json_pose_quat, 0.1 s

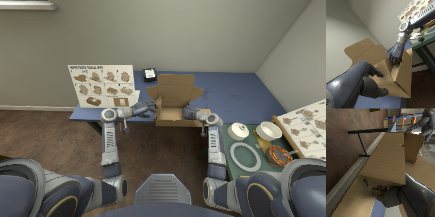R 554 -172 803, 75 -11 -66, 16 99 1, 0, tips 7 36 124, 22 48 125, 5 49 123, -12 49 123, -28 49 109. L 481 76 889, 30 -43 -85, -43 73 -53, 45, tips 16 -24 127, 19 -75 129, 4 -93 126, -12 -97 122, -27 -94 107. Base. Head 0 53. Camera 103 1 1433, 61 0 -79, 0 -100 0
{"right": {"position": [0.554, -0.172, 0.803], "rotation": [0.414, 0.074, 0.907, -0.028], "gripper": 0.000, "thumb": [0.007, 0.036, 0.124], "index": [0.022, 0.048, 0.125], "middle": [0.005, 0.049, 0.123], "ring": [-0.012, 0.049, 0.123], "little": [-0.028, 0.049, 0.109]}, "left": {"position": [0.481, 0.076, 0.889], "rotation": [0.091, -0.258, 0.926, -0.260], "gripper": 0.045, "thumb": [0.016, -0.024, 0.127], "index": [0.019, -0.075, 0.129], "middle": [0.004, -0.093, 0.126], "ring": [-0.012, -0.097, 0.122], "little": [-0.027, -0.094, 0.107]}, "base": [0.000, 0.000, 0.000], "head": [0.001, 0.918]}

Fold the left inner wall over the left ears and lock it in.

{"right": {"position": [0.555, -0.170, 0.791], "rotation": [0.418, 0.070, 0.906, -0.027], "thumb": [0.019, 0.074, 0.105], "index": [0.018, 0.030, 0.116], "middle": [0.005, 0.045, 0.120], "ring": [-0.011, 0.044, 0.120], "little": [-0.027, 0.048, 0.109]}, "left": {"position": [0.498, 0.057, 0.882], "rotation": [0.088, -0.179, 0.948, -0.249], "gripper": 0.030, "thumb": [0.017, -0.038, 0.122], "index": [0.020, -0.073, 0.126], "middle": [0.004, -0.082, 0.125], "ring": [-0.012, -0.093, 0.122], "little": [-0.028, -0.094, 0.107]}}
